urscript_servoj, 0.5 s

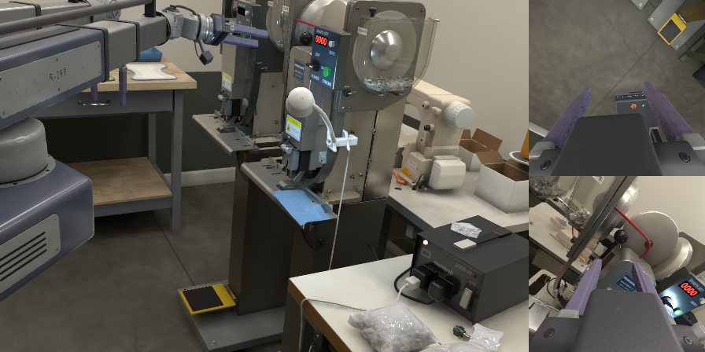R joints -10 133 157 -80 -56 50, 896 -222 1261, 69 -71 -14, -53 -63 56, 46. L joints 0 180 163 0 -90 0, 794 170 1057, 0 0 -100, 0 -100 0, 80. Torso joints 807. Camera -473 -715 1486, 88 28 -39, 34 -94 8
servoj([-0.1691, 0.133, 0.157, -1.3972, -0.9720, 0.8658]) # right
rq_move(107) # right
servoj([-0.0007, 0.180, 0.163, -0.0004, -1.5714, 0.0007]) # left
rq_move(0) # left
set_torso([0.807])

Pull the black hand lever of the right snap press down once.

halt
